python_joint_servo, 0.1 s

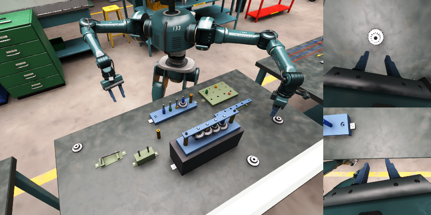R joints 108 44 -117 101 -77 54 -9, 503 -153 117, 17 29 -94, 87 -50 0, 46. L joints 97 100 -104 80 -90 83 -122, 286 656 70, -2 0 -100, 98 -22 -2, 46. Torso joints 413. Base. Camera 1074 381 779, -63 -30 -72, -38 93 -6
right.servo_j([1.893, 0.766, -2.048, 1.768, -1.337, 0.948, -0.149])
right.gripper.move(0.046)
left.servo_j([1.686, 1.744, -1.820, 1.400, -1.572, 1.453, -2.132])
left.gripper.move(0.046)
torso.move(0.413)
base.move(0.000, 0.000, 0.000)

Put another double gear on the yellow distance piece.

left.servo_j([1.651, 1.695, -1.854, 1.229, -1.519, 1.387, -2.250])
